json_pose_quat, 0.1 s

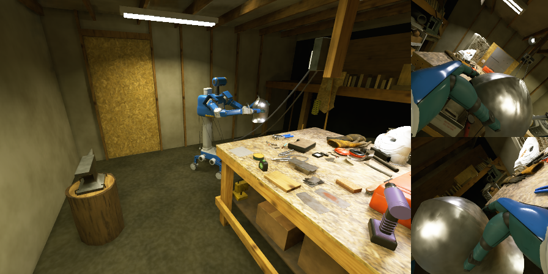R 733 -174 1112, -7 99 -13, 100 7 -1, 96, tips 4 -22 117, 18 112 121, 2 111 124. L 724 -6 1157, 3 -99 -12, -100 -2 -9, 96, tips 14 22 119, 21 -106 124, 4 -112 124. Base. Camera 1377 -2261 1553, -52 78 -35, 83 56 0
{"right": {"position": [0.733, -0.174, 1.112], "rotation": [0.484, -0.516, -0.547, -0.447], "gripper": 0.096, "thumb": [0.004, -0.022, 0.117], "index": [0.018, 0.112, 0.121], "middle": [0.002, 0.111, 0.124]}, "left": {"position": [0.724, -0.006, 1.157], "rotation": [0.441, 0.514, -0.544, 0.495], "gripper": 0.096, "thumb": [0.014, 0.022, 0.119], "index": [0.021, -0.106, 0.124], "middle": [0.004, -0.112, 0.124]}, "base": [0.000, 0.000, 0.000]}

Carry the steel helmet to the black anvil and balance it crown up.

{"right": {"position": [0.729, -0.163, 1.121], "rotation": [0.489, -0.507, -0.551, -0.448], "thumb": [0.015, -0.005, 0.125], "index": [0.021, 0.101, 0.126], "middle": [0.005, 0.103, 0.126]}, "left": {"position": [0.720, -0.015, 1.157], "rotation": [0.445, 0.511, -0.547, 0.492], "thumb": [0.015, 0.005, 0.125], "index": [0.021, -0.101, 0.126], "middle": [0.004, -0.103, 0.126]}, "base": [-0.018, -0.021, 0.023]}
